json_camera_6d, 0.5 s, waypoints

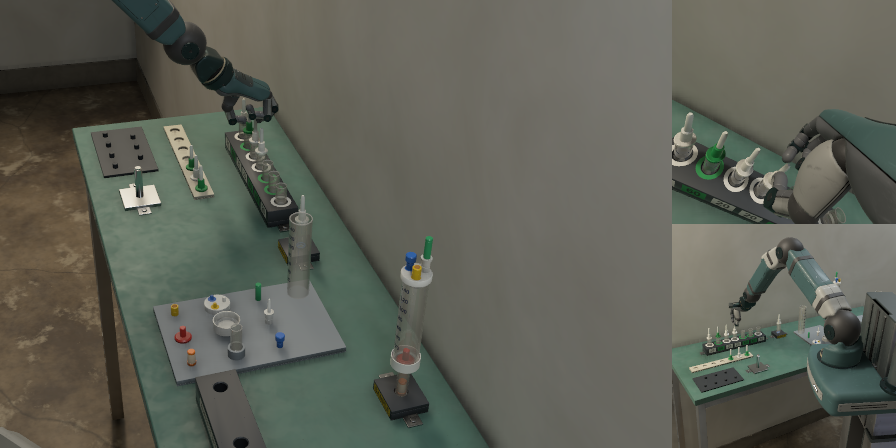R -165 -194 1804, -3 72 70, 98 -10 16, 7, tips 17 31 106, 18 63 108, 6 44 70. Base. Camera 980, 6 -83 -56
{"arm": {"position": [-0.165, -0.194, 1.804], "rotation": [-0.185, -0.690, 0.699, 0.982, -0.105, 0.156], "gripper": 0.007, "thumb": [0.017, 0.031, 0.106], "index": [0.018, 0.063, 0.108], "middle": [0.006, 0.044, 0.070]}, "base": [0.000, 0.000, 0.000]}

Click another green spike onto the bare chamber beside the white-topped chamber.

{"arm": {"position": [-0.277, -0.180, 1.841], "rotation": [-0.266, -0.682, 0.681, 0.959, -0.113, 0.261], "gripper": 0.008, "thumb": [0.017, 0.031, 0.106], "index": [0.018, 0.064, 0.108], "middle": [0.006, 0.043, 0.074]}, "base": [0.001, 0.000, 0.000]}
